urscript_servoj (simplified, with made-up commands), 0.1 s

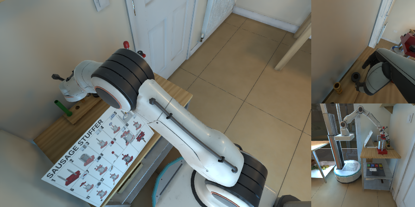R joints -7 50 83 -74 47 130, 818 -33 867, 38 8 -92, 17 -98 -1, 37, tips 22 26 176, 22 107 178, 9 62 105, -14 57 93, -30 56 84. Torso joints 571. Base. Camera 162 152 1614, 36 -37 -86, -77 -63 -5
servoj([-0.1202, 0.8765, 1.4549, -1.2962, 0.8245, 2.2608])
rq_move(186)
set_thumb([0.022, 0.026, 0.176])
set_index([0.022, 0.107, 0.178])
set_middle([0.009, 0.062, 0.105])
set_ring([-0.014, 0.057, 0.093])
set_little([-0.030, 0.056, 0.084])
set_torso([0.571])
set_base([0.000, 0.000, 0.0000])

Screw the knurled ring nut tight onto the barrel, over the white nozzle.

servoj([-0.0992, 0.9286, 1.4354, -1.3444, 0.7819, 2.2855])
set_middle([0.009, 0.062, 0.106])
set_little([-0.030, 0.056, 0.085])
set_base([0.000, 0.000, -0.0002])
